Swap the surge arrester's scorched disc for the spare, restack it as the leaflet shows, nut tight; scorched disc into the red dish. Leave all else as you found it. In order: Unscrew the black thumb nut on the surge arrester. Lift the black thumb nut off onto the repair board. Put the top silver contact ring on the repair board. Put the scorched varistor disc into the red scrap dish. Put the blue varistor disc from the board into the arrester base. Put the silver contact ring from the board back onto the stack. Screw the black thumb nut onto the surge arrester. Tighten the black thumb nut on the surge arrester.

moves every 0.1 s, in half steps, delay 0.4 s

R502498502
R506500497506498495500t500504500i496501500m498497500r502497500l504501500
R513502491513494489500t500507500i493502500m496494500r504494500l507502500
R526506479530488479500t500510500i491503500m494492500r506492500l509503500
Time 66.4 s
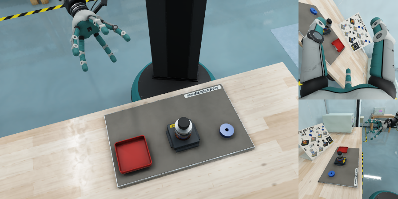C558 R455641391547525415412505453158t500410647i585472647m553573647r447573647l415472647e464533460

R541510468551484468500t500510500i490503500m494491500r506491500l510503500
R550512459565484467500t500509500i490503500m494491500r506491500l510503500
R556514456571488472500t500506500i490504500m494491500r506491500l510504500
R556514456574492478500t500505500i490504500m493491500r507491500l510504500
R556514456575498486500t500505500i490504500m493491500r507491500l510504500
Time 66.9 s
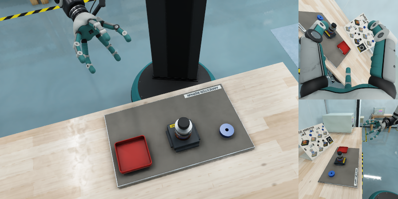C558 R459643388555532423417524450146t500419647i577475647m548566647r452566647l423475647e466533458

R555514454576504494500t500507500i490503500m493491500r507491500l510503500
R558512456573510502500t500508500i489503500m493491500r507491500l511503500
R558512456570516511500t500508500i489503500m493491500r507491500l511503500
R558512458564522517500t500508500i489503500m493491500r507491500l511503500
R558514458559526522500t500509500i489504500m493490500r507490500l511504500
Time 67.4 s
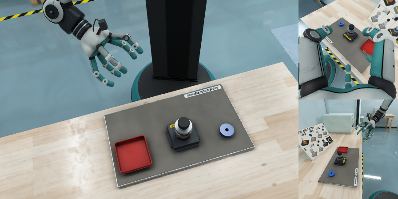C558 R474648376570559459430567477117t500429647i562480647m538552647r462552647l438480647e476531446

R558514458553530525500t500509500i489504500m494492500r506492500l511504500
R560514457547536529500t500509500i495502500m497496500r503496500l505502500
R560514457540540534500t500509500i496501500m498497500r502497500l504501500
R558514460532542535500t500510500
R558516460526544535500t500506500
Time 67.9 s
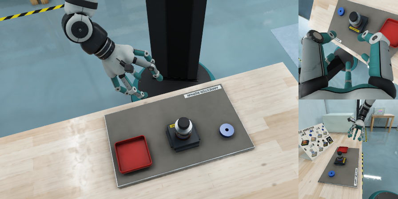C558 R489653365556583491422555530087t500442647i547485647m528539647r472539647l453485647e489531436

R558516460518548534500t500502499i498501499l502501499
R558516460512552535500t500503500i499500500l501500500
R556514462506552534500t500502500
R557514464499550530500
R545512471494544523500
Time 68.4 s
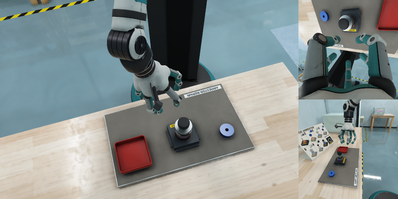C558 R504658353527596505431515571072t500455647i542486647m525535647r475535647l458486647e503532428

R530508481494530515500
R515504490497516508500
hold
hold
hold
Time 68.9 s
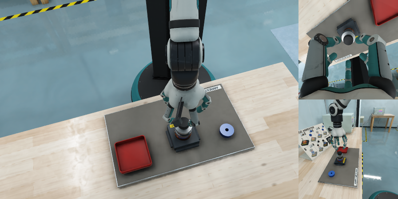C558 R518662343502600501466500594071t500457647i541486647m525535647r475535647l459486647e516535423

hold
hold
R496496504
hold
R496496504
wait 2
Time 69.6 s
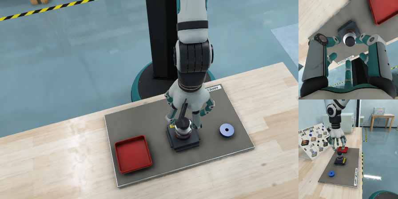C558 R519663342500600500470500595071t500457647i541486647m525535647r475535647l459486647e518536422

R494516503500502500500t500502500i498501500m499498500r502498500l502501500
R490536501t500506500i495502500m497495500r503495500l505502500
R490556501500502500500i494502500r503495500l506502500
R492564501t500506500i494502500m496495500r503495500l506502500
R496554502t500506500i494502500m496495500r504495500l506502500
R498534502t500506500i494502500m496495500r504495500l506502500
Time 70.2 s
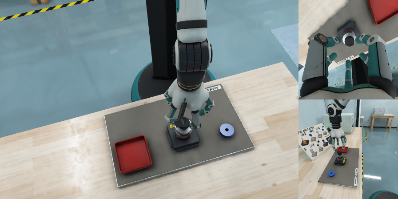C558 R518664343500600500471500596070t500457647i541486647m525535647r475535647l459486647e518536422

R498514504t500506500i494502500m496495500r504495500l506502500
Rt500506500i494502500m496495500r504495500l506502500
R498498502t500506500i494502500m496495500r504495500l506502500
Rt500506500i494502500m496495500r504495500l506502500
Rt500506500i494502500m496495500r504495500l506502500
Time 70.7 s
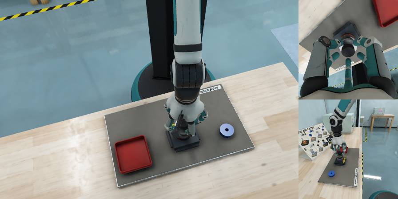C558 R517678343500600501471499596052t500466647i532489647m520528647r480528647l468489647e517543415

Rt500501499i494502499m496495499r504495499l506502499
Rt500502499i497501499m499498499r501498499l503501499
Rt500509496i488504494m493490494r507490494l512504494
R498498502500494500500t500517492i479507488m487482488r513482488l521507488
R498498502500486500500t500521489i472509483m483477483r517477483l528509483
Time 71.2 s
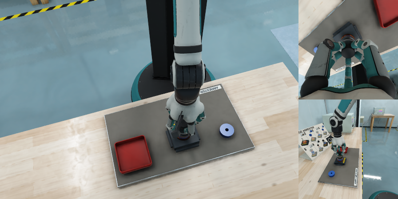C558 R517678343500600500471500596036t500474647i525492647m515521647r485521647l475492647e517543415

R498496502500462500500i473509483m484478484l527509483
R498496502500438500500
R498496502500416500500i474508484
R498494502500402500500i474507484r517479484
R498494504500398498500
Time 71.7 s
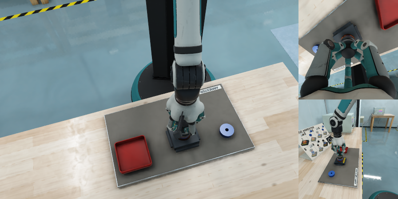C558 R517679343500600500464500593031t500476646i523493647m513519646r486519646l478492647e517544415

R498494504500396498500
R498494502500396500500
R498494502500396500500
R498494504500396500500
R498494504500396500500r518480485l525509484
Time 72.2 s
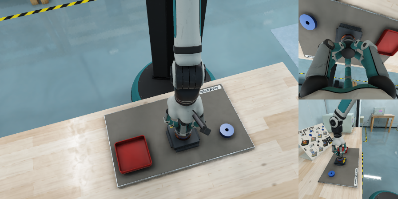C558 R517679343500600500407500536031t500476646i523493647m513519646r486518646l478492646e517543415

R498494504500396500500
R498494504500394500500
R498494504500394500500
R498494504500396500500i473506484m485477484r517479484
R498494502500396500500
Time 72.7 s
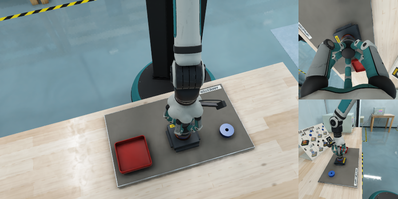C558 R517679343500600500413500451031t500476646i523493647m514519646r486519646l478492646e517543415

R498494502500396500500
R498494504500396500500
R498494504500396500500
R498494504500396502500
R498494504500396502500
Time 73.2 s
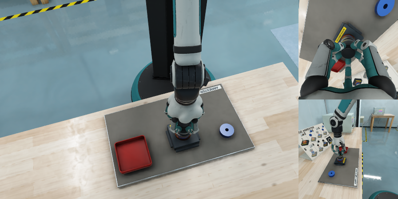C558 R517679342500600500501500400031t500476646i523493647m514519646r486519646l478493646e517543415

R498494504500396500500
R498494504500394500500
R498494504500394500500
R498494504500396500500
R496494504500396500500m484478484r518480484l526508484
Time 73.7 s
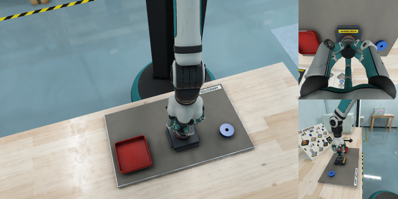C558 R517679342500600500583500444031t500476646i522493647m514519646r486519646l477493646e517543415

R496494504500396500500
R498494504500396500500
R498494504500402500500
R498494502500408500500
R498494502500426500500
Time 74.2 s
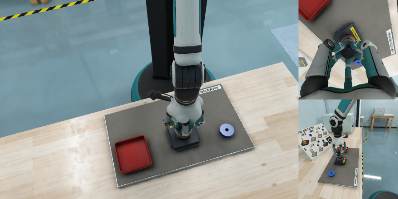C558 R517679343500600500593500538031t500476646i522493646m514519646r486519646l478493646e517543415

R496494504498448500500
R496494504498472500500
R498494502500490500500
R498494502500498500500
hold
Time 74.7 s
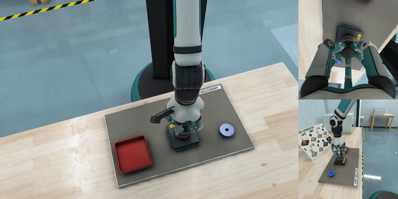C558 R517679343500600500537500593031t500476646i522493647m514519646r486519646l478493646e517543415

Rt500517491i475506486m485480486r516482487l523507486
Rt500508497i488503495m493490495r508491495l511503495
R496494502500502500500t500499500i499500500m500500501r500500501l500500501
R496496502500504500500i501500500m500501500r500501500l499500500
R498496502500506500500m500500499r500500499
R498498502500514500500t500500499i500500499m500500499r500500499l500500499
R498498502500524500500t500499499i501500499m501501499r500501499l500499499
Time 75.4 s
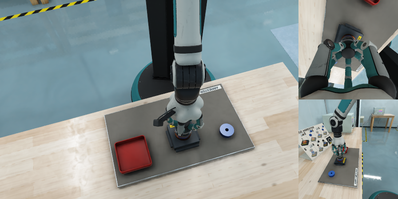C558 R517678343500600500529500596032t500476646i523492647m514519647r486519646l477492647e517543415

R498498502500544500500t500495499i505499499m503504499r497503499l496498499
R498498502500566500500t500495500m503505499r497504499l496498499
R498498502500584500500t500497500i504499500m502503500r497503500
R498498502498598500500
R500498502498604500500
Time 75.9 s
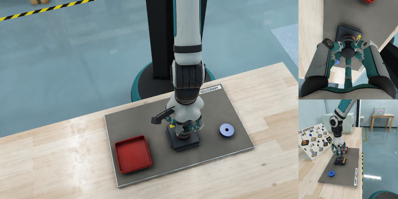C558 R517678343500600500540500592037t500473646i525492647m515521647r485522647l474492647e517543415

R500498504500606498500
R498498502500606498500l501500500
R498498502500606500500
R498498502500606500500
R498498502500606500500
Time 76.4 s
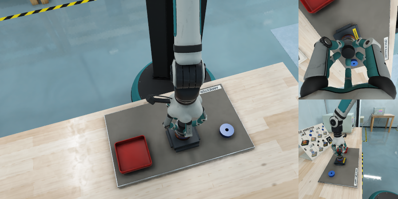C558 R517678343499600500593501536045t500469646i529491646m518525646r482525646l471490646e517543415

R498498502500606500500
R498498502500606500500
R498498502500606498500
R498498502500606498500
R498498502500606500500
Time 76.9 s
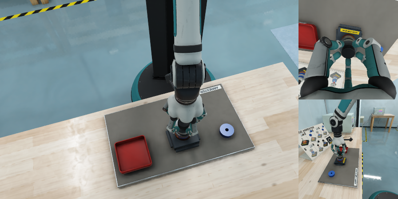C558 R517678343500600500581500442045t500469646i529491646m518525646r482525646l471490646e517543415

R498496502500606500500
R498496502498606500500
R498498502498606500500
R500498502500606500500
R498498502500606498500
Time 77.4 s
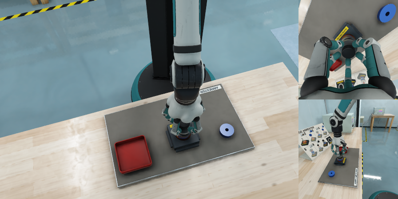C558 R517678343500600500496500400045t500469646i529491646m518525646r482525646l471490646e517543415

R498498502500606498500
R498498502500606500500
R498498502500606500500
R498498502500606500500
R498498502500606500500
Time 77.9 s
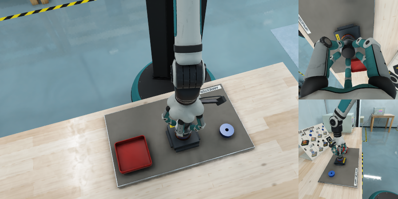C558 R517678343500600500414500448045t500469646i529491646m518525646r482525646l471490646e517543415

R498498502498606500500
R498498502498602500500
R498498502500594500500
R498498502500578500500
R498498502500556500500
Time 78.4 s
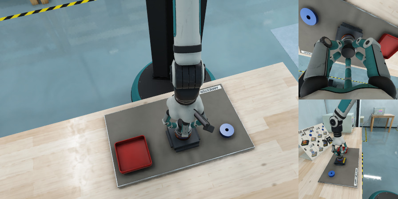C558 R517678343500600500410500543045t500469646i529491646m518525646r482525646l471490646e517543415

R500498502500534500500
hold
hold
hold
R498498504500498500500t500502500i497501500m499498500r502498500l502501500
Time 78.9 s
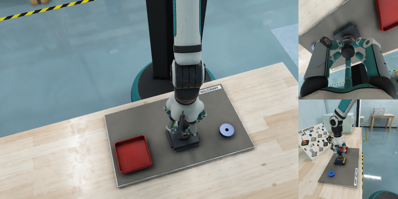C558 R517678343500600500466500594045t500469646i529491646m518525646r482525646l471490646e517543415

R498498504500494500500t500504500i496501500m498496500r503497500l504502500
R498498502500490500500i496501500r503496500
R498498502500484500500t500504500i496501500m497496500r503496500l504501500
R498498502500464500500t500504500i496501500m497497500r503496500l504501500
R498496502500442498500t500502500i498500500m497497500r503496500l504501500
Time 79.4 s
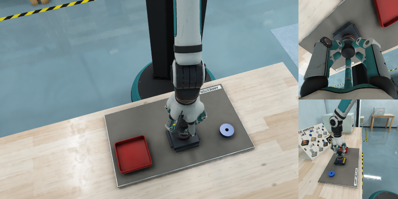C558 R517678343500600500471500596045t500470646i529491646m518525646r482525646l472490646e517543415

R498496502500420498500t500499500i499500500m500499500r500499500l500501500
R498498502500406500500t500505497i492502496m496493496r504494496l507503496
R498498502498398500500t500511495i484505492m491487492r509488492l514505492
R498498502500396500500t500514493i479506489m488483489r512484489l519507489
R498496502500396500500t500513494i481506490m489484490
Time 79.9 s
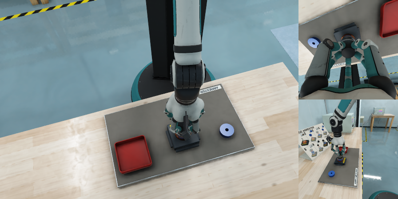C558 R517678343500600500440500580035t500474647i525492647m515521647r485520647l476492647e517543415

R498496502500394500500r511486491l518506491
R498496504500394500500i481505490r512486491
R498496504500396500500
R498496504500396500500
R498496504500396500500
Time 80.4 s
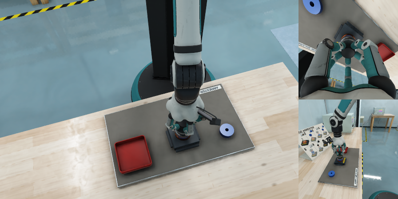C558 R517678343500600500400500498032t500475645i523493646m513520646r486519646l477492646e517543415

R498496504500396500500
R498496504500396500500
R498496504500396500500
R498496504502396500500
R498496504502396500500
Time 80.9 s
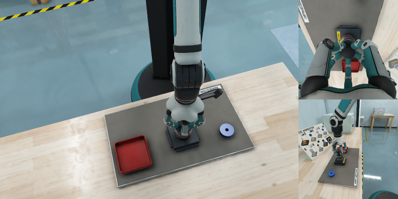C558 R517678343500600500446499416032t500476645i523493646m514520646r486519646l477492646e517543415

R498496504500394500500
R498496504500394500500m490483490r512485490
R498496504500396500500
R498496504500396500500
R496496504500396500500
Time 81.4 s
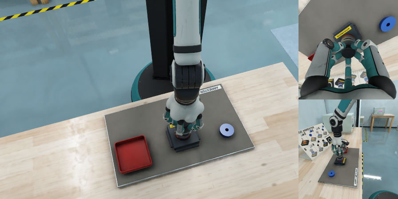C558 R517678342500600500539500408032t500476645i523493646m513520646r486519646l477492646e517543415

R496496504500396502500
R496496504500396502500
R496496504500396500500
R496496504500396500500
R496496504500396500500
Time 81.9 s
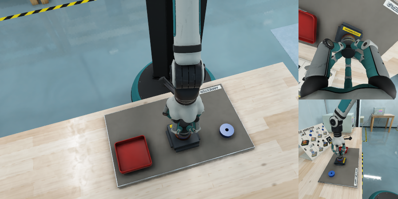C558 R517678342500600500598500480032t500476645i523493646m514520646r486519646l477492646e517543415

R496496504500400500500
R496496504500408500500
R496496502500426500500
R496496502500448500500
R496496502500472500500
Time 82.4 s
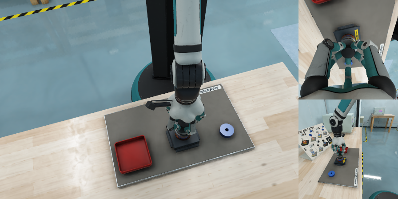C558 R517678343500600500572500569032t500476646i523493646m513519646r486519646l477492646e517543415

R496496502500490500500
hold
hold
Rt500508497i488504494m494488494r509491494l512504494
R496496502500502500500t500502499i497501499m499497499r502498499l503501499
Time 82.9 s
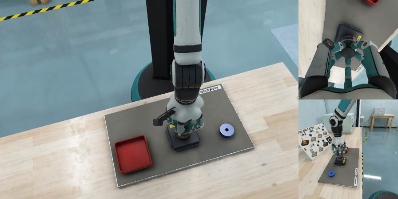C558 R517678343500600500529500596032t500475646i523493646m513519646r486519646l477492646e517543415

R496496502500504500500t500499500i501500500m500501500r500501500l499500500
R498498502500508500500m500501500r500501500
R498498502500518500500t500499500i501500500m500501500r500501500
R498498502500532500500m501500500l500500499
R498498502498552500500t500497499i503499499m502502499r498502499l498499499
R498498502498572500500l498498499
R498498502500590500500t500498500i502499500r498501499l498498500
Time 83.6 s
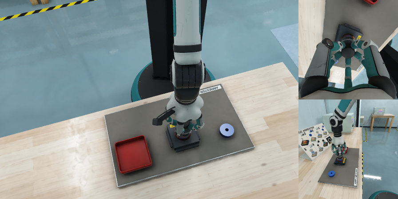C558 R517678343500600500533500594036t500474646i525492646m514521647r485521647l475492647e517543415

R498498502500600500500i502499500m501502500r498502500
R498498502500604500500i501500501m501502501r499502501l498500501
R498498502500606500500t500499501i501500501m501502501
R498498502500606500500m501501501
R498498502500606498500i501500500
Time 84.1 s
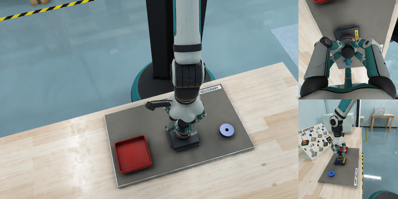C558 R517678343500600500582500557041t500471646i527491646m516523646r483523646l473490646e517543415

R498498502500606498500
R498498502500606500500
R498498502500606500500
R500498502500606500500
R498496502500606500500
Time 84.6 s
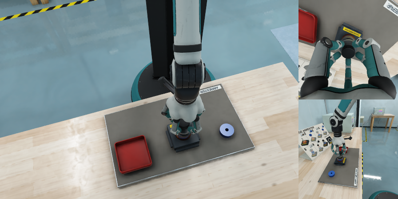C558 R517678343500600500593500463044t500470647i529491647m517524647r482525647l471491647e517543415

R498498502500606500500
R498498502498606500500
R498498502498606500500
R498498502500606498500
R498498502500606498500
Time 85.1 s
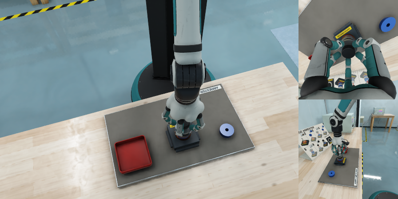C558 R517678343500600500520500402045t500470647i529491646m517524647r482525647l471491647e517543415

R498498502500606500500
R498498502500606500500
R498498502500606500500
R498498502500606500500
R498498502498606500500
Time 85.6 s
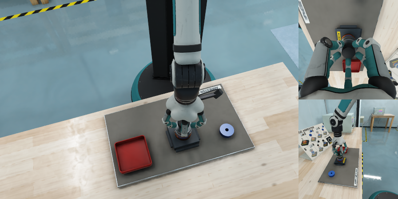C558 R517678343500600500429500430045t500470647i529491646m517524647r482525647l471491647e517543415

R498498502498606500500
R500496502500606500500
R500498502500606498500
R498498502498600500500
R496498502500590500500
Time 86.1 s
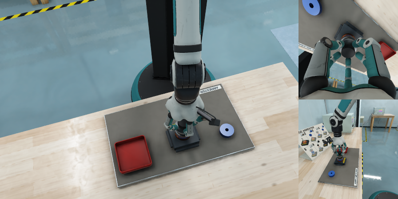C558 R517678343500600500402500521045t500470647i529491646m517524647r482525647l471491647e517543415

R498498502500570500500
R498498502500550500500
R500498502500528500500
hold
hold
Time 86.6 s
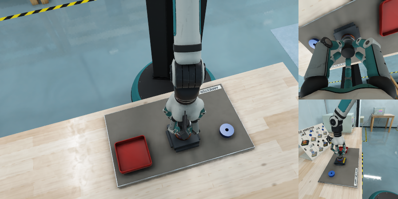C558 R517678343500600500456500590045t500470647i529491646m517524647r482525647l471491647e517543415

hold
R498498502500498500500t500503500i498501500m498497500r501498500l502501500
R498498502500494500500t500505500i495501500m497495500r503496500l505502500
R498498502498490500500t500505500
R498498502498482500500t500505500i495501500m497495500r503496500l505501500
R498498504500464500500i495502500m497495500r503496500l505501500
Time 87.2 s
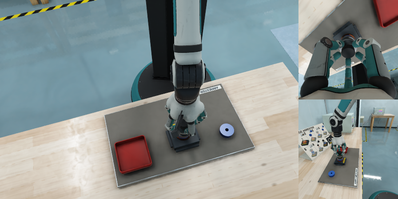C558 R517678343500600500472500596045t500470647i529491646m517524647r482525647l471491647e517543415

R498498504500444500500t500500499i495502500m500499500r500499500l500500499
R498498502500422500500t500506497i493502497m495493496r504494497l507503496
R498498502500404500500t500512494i486504492m491487491r509489492l514506492
R498498504502396500500t500515493i482505489m488483489r512485490l519507490
R498496504500396500500t500515493i481506489m488483489r512485490l519507490
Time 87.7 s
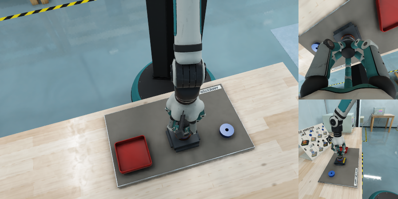C558 R517678343500600500457500590035t500474647i524492647m515520648r485521647l476491647e517543415

R498496504500396500500
R498496504500396500500i482505490
R498496504502396500500
R498496504500396500500
R498496504500396500500
